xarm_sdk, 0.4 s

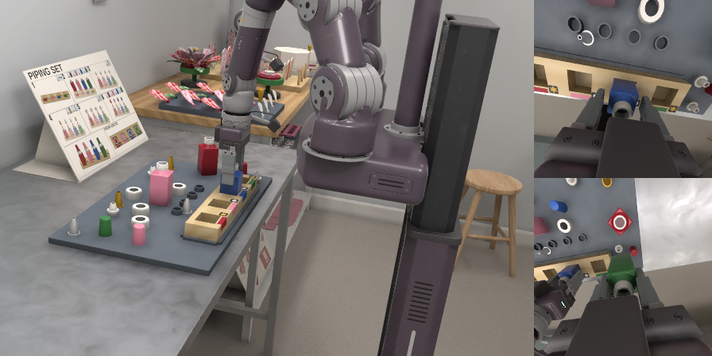R 351 -214 208, 0 0 -100, 0 -100 0, 43. L 315 -41 95, -1 0 -100, 0 -100 0, 62. Base. Camera -22 1276 596, 18 -92 -35, -97 -22 10
right.set_servo_cartesian([350.8, -214.2, 207.7, 179.8, 0.0, -0.3])
right.set_gripper_position(389)
left.set_servo_cartesian([315.1, -41.5, 94.5, -179.8, 0.4, -0.3])
left.set_gripper_position(561)
base.move(0.0, 0.0, 0.0)

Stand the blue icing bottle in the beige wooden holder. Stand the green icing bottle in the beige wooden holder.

right.set_servo_cartesian([339.8, -188.8, 186.7, 179.9, 0.0, -0.3])
right.set_gripper_position(362)
left.set_servo_cartesian([326.8, -36.7, 149.5, -179.7, 0.4, 0.8])
